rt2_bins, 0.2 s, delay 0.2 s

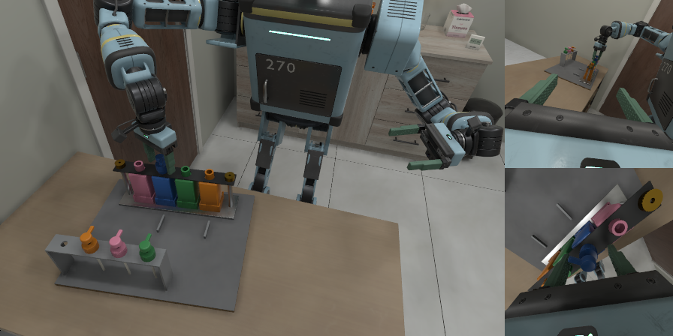R 492 -277 961, 0 0 -100, -34 -94 0, 68. L 331 323 1053, 38 -92 -7, -92 -39 8, 110. Base. Camera 1041 139 1560, -70 -20 -69, -30 95 3

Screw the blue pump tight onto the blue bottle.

0 128 128 128 128 127 211 97 128 128 128 128 128 128 0 128 128 128
